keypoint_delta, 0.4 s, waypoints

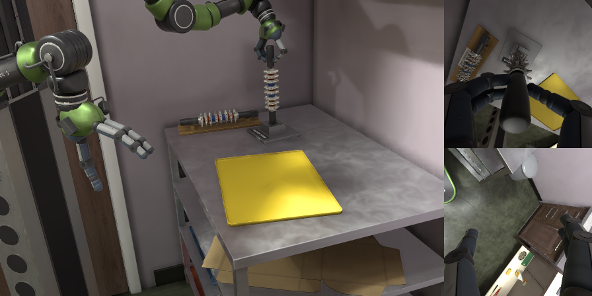R -226 356 772, 54 82 -18, 78 -57 -25, 126, tips 0 -75 146, 12 74 147, -12 74 147. L 152 356 1596, -1 100 1, 69 2 -72, 20, tips 0 19 129, 12 -18 130, -12 -19 130. Base. Camera 1435, -3 39 92, 100 7 0

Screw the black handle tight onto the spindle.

R500500500i500500500m500500500 L500499501488499483516501510t500502500i500498500m500498500 B500500500
